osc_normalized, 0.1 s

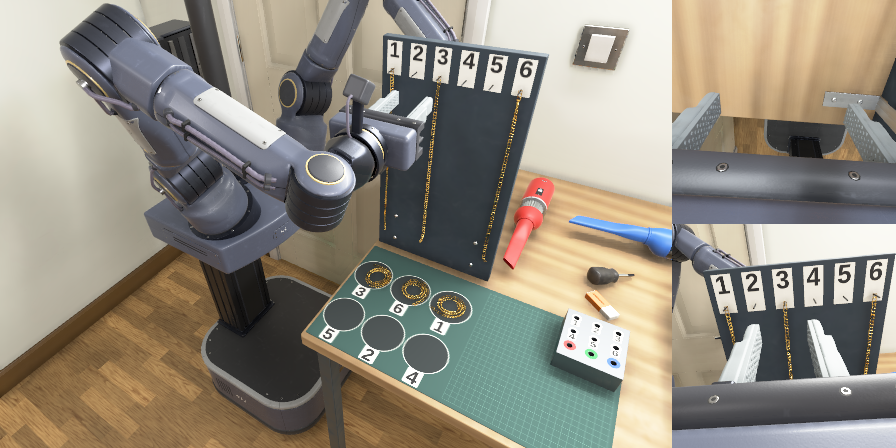R 490 -111 1262, 0 100 5, 100 0 0, 40. L 462 171 981, 0 0 -100, 0 -100 0, 110. Base. Camera 720 -632 1521, -44 63 -64, 84 54 -5

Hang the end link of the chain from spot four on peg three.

done
